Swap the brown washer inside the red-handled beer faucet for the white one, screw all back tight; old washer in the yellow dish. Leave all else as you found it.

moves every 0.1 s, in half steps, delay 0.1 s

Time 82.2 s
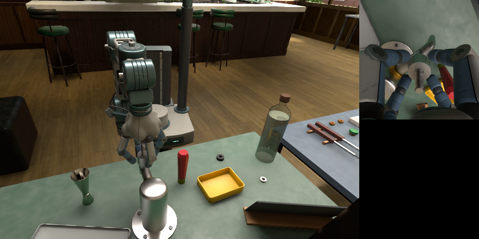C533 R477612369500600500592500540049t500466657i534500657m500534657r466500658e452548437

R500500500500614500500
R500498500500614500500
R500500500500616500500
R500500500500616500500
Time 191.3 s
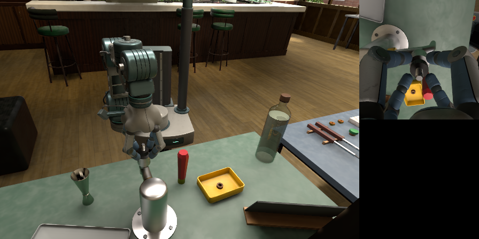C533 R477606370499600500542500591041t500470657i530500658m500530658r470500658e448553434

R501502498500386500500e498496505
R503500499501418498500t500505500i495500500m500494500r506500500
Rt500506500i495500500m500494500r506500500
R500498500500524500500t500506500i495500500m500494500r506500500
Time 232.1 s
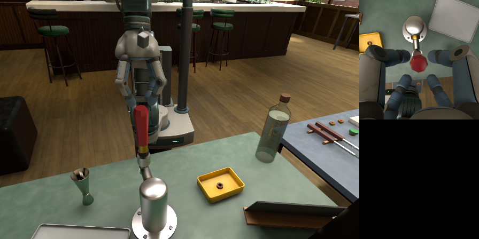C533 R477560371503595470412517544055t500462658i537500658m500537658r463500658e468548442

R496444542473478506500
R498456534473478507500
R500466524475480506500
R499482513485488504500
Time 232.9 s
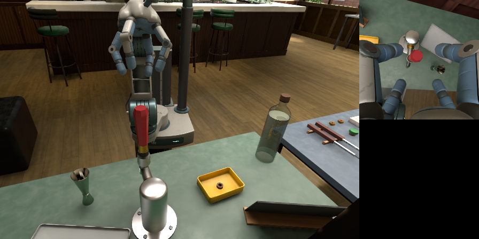C533 R477545379506585447404519519080t500451658i549500658m500550658r451500657e464550454

hold
hold
hold
hold
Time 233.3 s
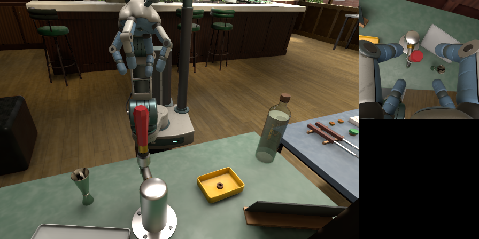C533 R477545380506585447404519519080t500451658i549500658m500550658r451500657e464550454

hold
hold
hold
hold
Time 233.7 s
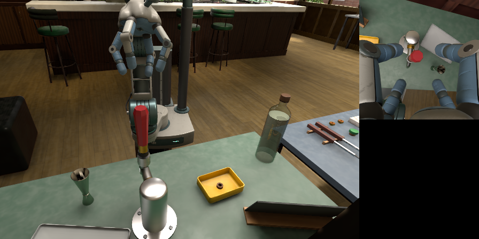C533 R477545380506585447404519519080t500451658i549500658m500550658r451500657e464550454

hold
hold
hold
hold
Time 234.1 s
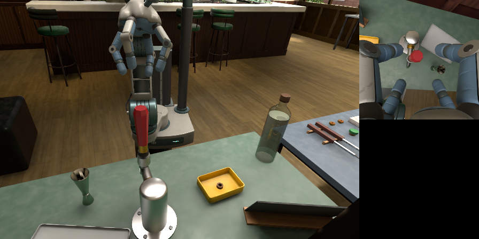C533 R477545380506585447404519519080t500451658i549500658m500550658r451500657e464550454

done
